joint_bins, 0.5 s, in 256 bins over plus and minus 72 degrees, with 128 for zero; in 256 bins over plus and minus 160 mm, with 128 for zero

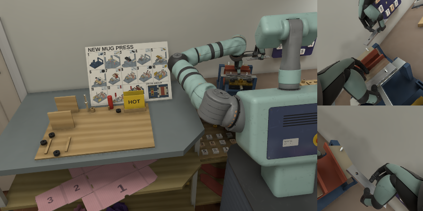R joints 136 67 -105 101 -116 72 -134, 629 -161 162, 0 0 -100, 100 0 0, 9, tips 14 23 91, 15 53 92, 5 38 53. L joints 108 44 -65 103 98 -94 99, 556 -29 124, -10 -12 -99, -96 28 6, 20, tips 14 -18 91, 13 -65 91, 5 -36 62. Torso joints 111. Base. Camera -549 490 688, 84 -8 -54, -11 -99 -3

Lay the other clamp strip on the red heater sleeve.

126 100 129 101 129 138 139 0 128 128 128 128 128 128 128 128 128 141 146 126 153 142 114 141 59 128 128 128 129 132 128 128 128 128 128 128 128 128
